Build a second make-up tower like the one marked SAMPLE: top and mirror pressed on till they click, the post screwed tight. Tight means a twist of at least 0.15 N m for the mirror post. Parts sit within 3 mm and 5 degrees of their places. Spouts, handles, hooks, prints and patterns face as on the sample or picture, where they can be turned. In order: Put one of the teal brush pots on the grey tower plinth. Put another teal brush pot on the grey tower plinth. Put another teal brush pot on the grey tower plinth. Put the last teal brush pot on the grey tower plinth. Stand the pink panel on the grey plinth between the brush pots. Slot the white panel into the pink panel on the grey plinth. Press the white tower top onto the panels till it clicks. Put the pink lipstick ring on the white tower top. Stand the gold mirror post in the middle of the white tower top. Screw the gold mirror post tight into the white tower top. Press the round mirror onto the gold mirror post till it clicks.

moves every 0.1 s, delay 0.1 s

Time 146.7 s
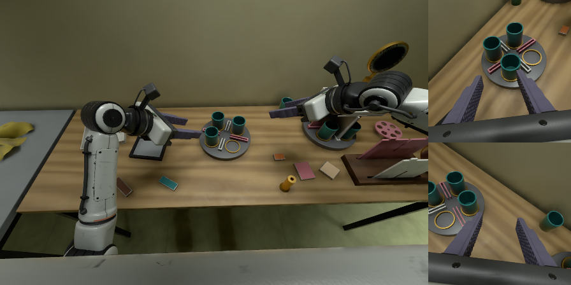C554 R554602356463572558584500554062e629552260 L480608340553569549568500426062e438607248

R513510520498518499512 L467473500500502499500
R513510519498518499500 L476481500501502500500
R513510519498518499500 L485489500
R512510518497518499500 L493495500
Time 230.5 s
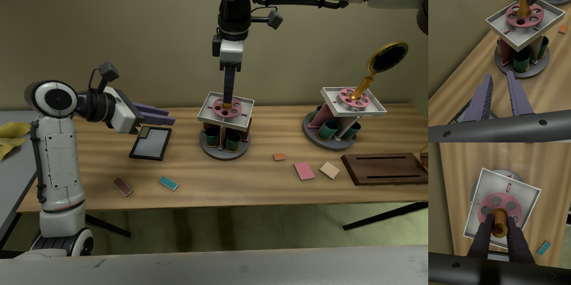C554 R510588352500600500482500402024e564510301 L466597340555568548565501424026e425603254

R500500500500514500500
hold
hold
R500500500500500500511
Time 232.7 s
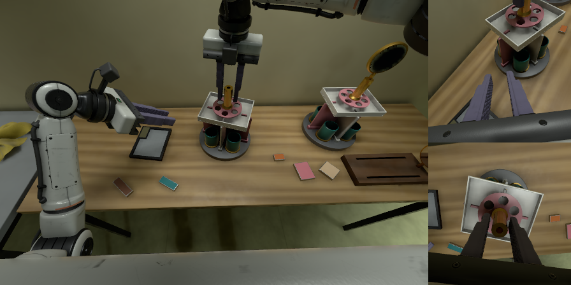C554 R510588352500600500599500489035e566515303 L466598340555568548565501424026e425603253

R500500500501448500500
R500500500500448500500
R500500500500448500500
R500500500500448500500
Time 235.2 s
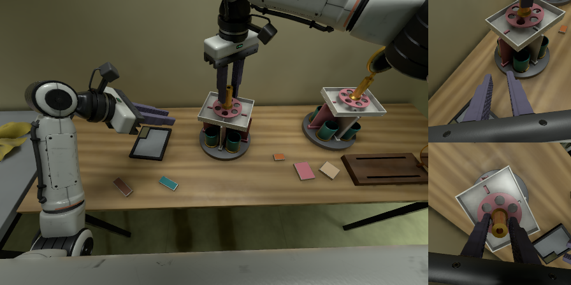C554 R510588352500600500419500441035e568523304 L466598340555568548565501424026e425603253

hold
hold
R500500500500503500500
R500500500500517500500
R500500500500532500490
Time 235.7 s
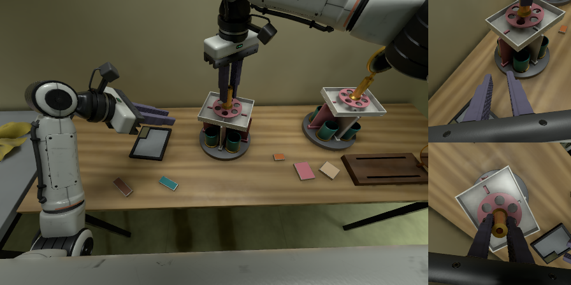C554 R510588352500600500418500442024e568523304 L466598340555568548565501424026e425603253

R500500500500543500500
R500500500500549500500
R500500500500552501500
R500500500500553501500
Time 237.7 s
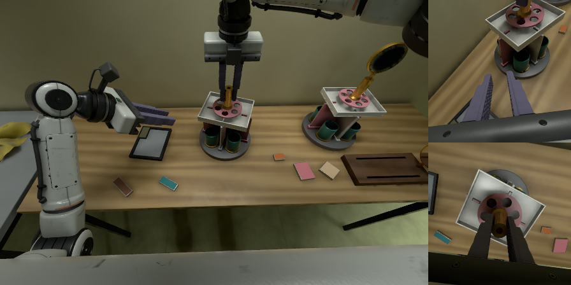C554 R510588352500600500600500494024e566515303 L466598340555568548565501424026e425603253

R500500500500552501500
R500500500500552500500
R500500500500552500500
R500500500500552500500e497492498
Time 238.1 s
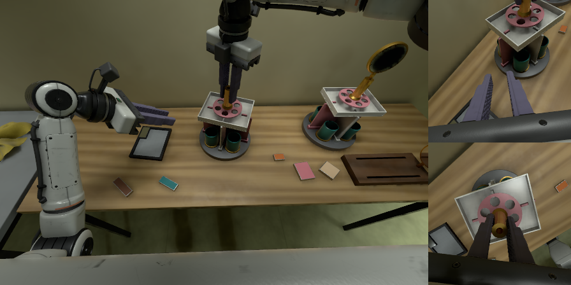C554 R510588352500600500565500424024e566513302 L466598340555568548565501424026e425603253

R500500500500552500500
R500500500500551500500
R500500500500547500500
R500500500500539500500
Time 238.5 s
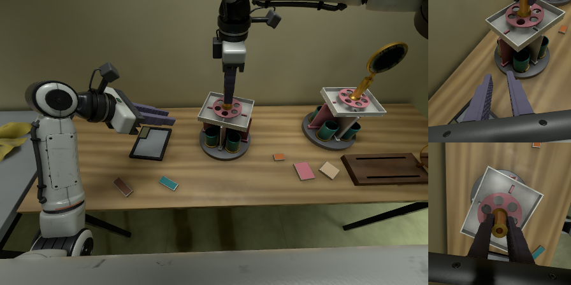C554 R510589352500600500492500400024e564510302 L466598340555568548565501424026e425603253

R500500500500523500500
R500500500500508500500
hold
hold
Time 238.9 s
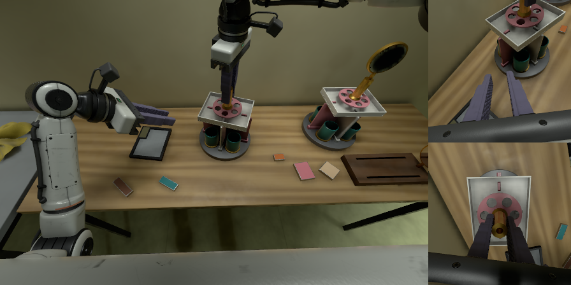C554 R510589352500600500456500410024e564509301 L466598340555568548565501424026e425603253

R500500500500500500511
hold
hold
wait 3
R500500500500491500500
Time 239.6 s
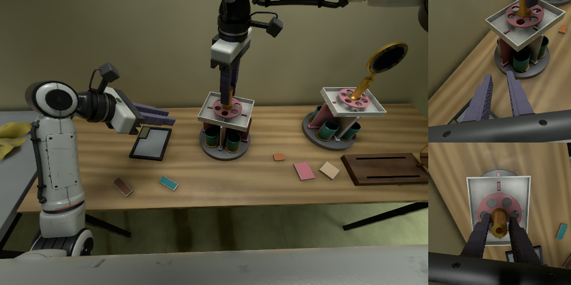C554 R510589352500600500456500410035e564509301 L466598340555568548565501424026e425603253

R500500500500475500500
R500500500500461500500
R500500500500453500500
R500500500500449500500
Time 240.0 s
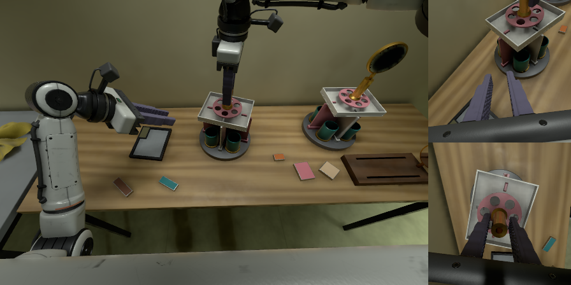C554 R510589352500600500489500401035e565511302 L466598340555568548565501424026e425603253

R500500500500448500500
R500500500500448500500
R500500501501448500500
R500500500501448500500
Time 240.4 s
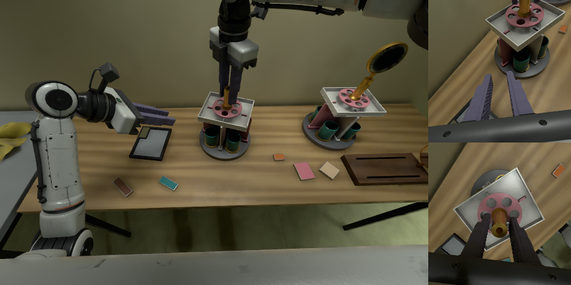C554 R510588352500600500562500422035e566514302 L466598340555568548565501424026e425603253

R500500500500448500500
R500500500500448500500e501502500
R500500500500447500500
R500500500500447500500
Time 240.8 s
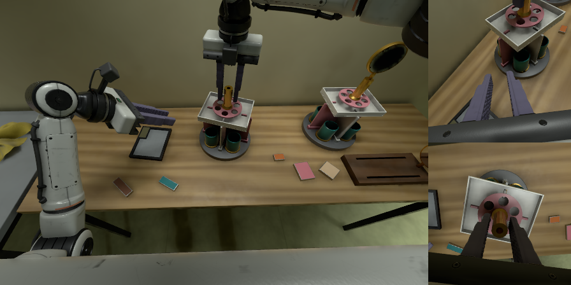C554 R510588352500600500600500490035e566515303 L466598340555568548565501424026e425603253

R500500500500448500500
R500500500501448500500
R500500500501448500500
R500500500500448500500
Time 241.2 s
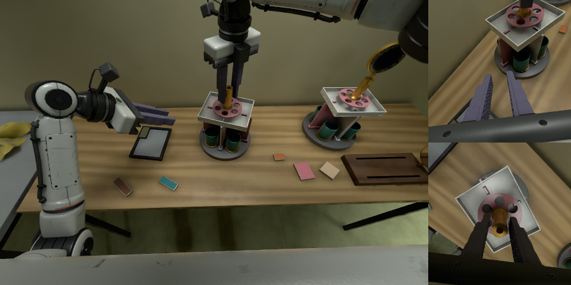C554 R510588352500600501576500565035e567517303 L466598340555568548565501424026e425603253

R500501500500448500500
R500500500500448500500
R500500500500448499500
R500500500500448499500
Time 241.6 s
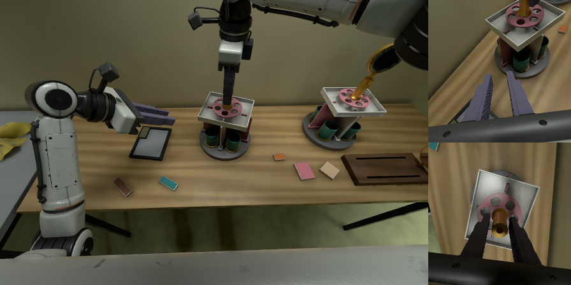C554 R510588352499600500507500600035e568520304 L466597340555568548565501424026e425603253

R500500500500448500500
R500500500500448500500e500500500
R500500500500447500500
R499500500500447500500
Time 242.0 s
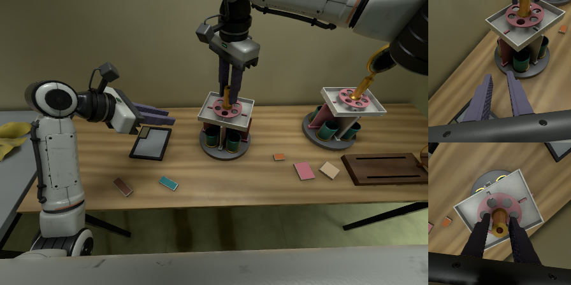C554 R510588352500600500433500574035e568521304 L466598340555568548565501424026e425603253

R500500500500448500500
R500500500500448500500
R500500500501448500500
R500500500501451500500
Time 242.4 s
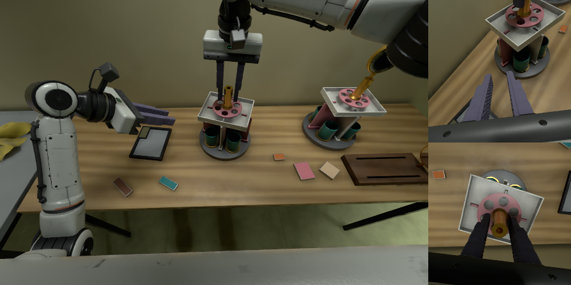C554 R510588352500600500400500503035e568522304 L466598340555568548565501424026e425603253

R500500500500456500500
R500500500500469500500
R500500500500486500500
hold
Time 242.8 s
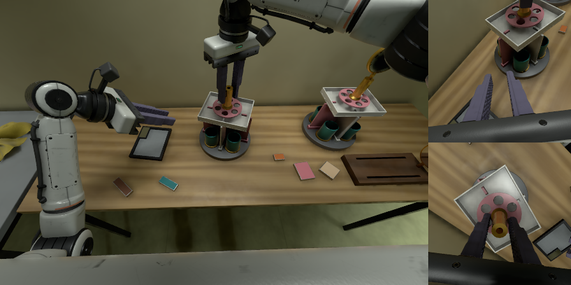C554 R510588352499600500418499443035e568523304 L466598340555568548565501424026e425603253

hold
R500500500500500499483
hold
hold
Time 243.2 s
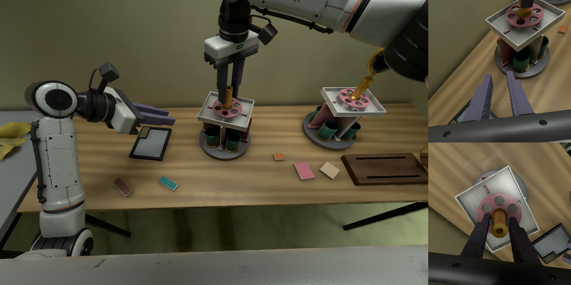C554 R510588352500600500420500441035e568523304 L466598340555568548565501424026e425603253

hold
hold
hold
R500500500500509500500
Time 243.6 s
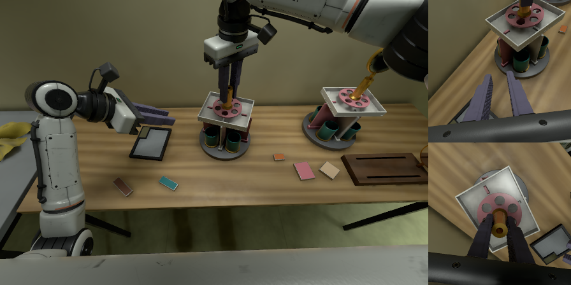C554 R510588352500600500420500441024e568523304 L466598340555568548565501424026e425603253

R500500500500525501500
R500500500500539501490
R500500500500547500500e500495499
R500500500500551500500
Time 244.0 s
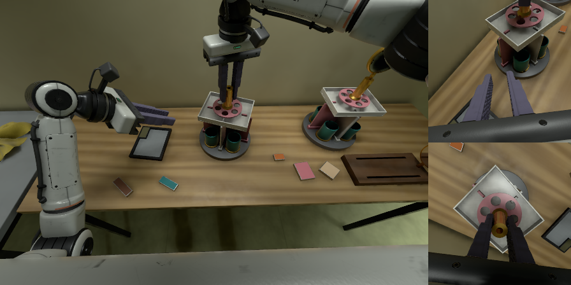C554 R510588352500600500404500472024e568523304 L466598340555568548565501424026e425603253

R500500500500553501500
R500500500500553501500
R500500500500553500500
R500500500500553500500
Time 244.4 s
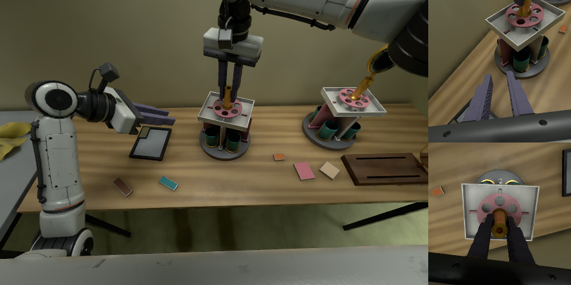C554 R510588352500600500413500548024e568521304 L466598340555568548565501424026e425603253

R500500500500552501500
R500500500500552501500
R500500500500553501500e499494500
R500500500500553501500
